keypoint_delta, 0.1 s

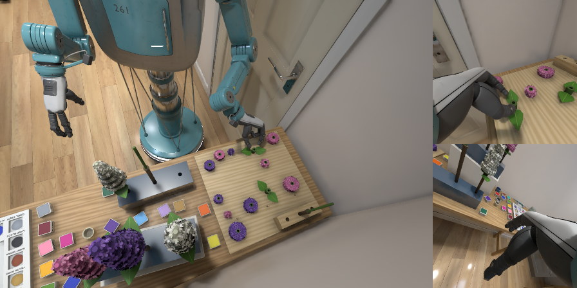R -387 590 363, 0 100 0, -7 0 -100, 96, tips 15 -12 123, 21 106 124, 4 106 125. L 216 708 359, 20 82 -54, -94 0 -35, 15, tips 15 -26 124, 16 -68 126, 7 -44 74. Base. Camera 761, 9 89 44, 100 -10 0

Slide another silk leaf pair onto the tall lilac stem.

R500500500 L504517490503500502495500499t501499501i500502500m500500500
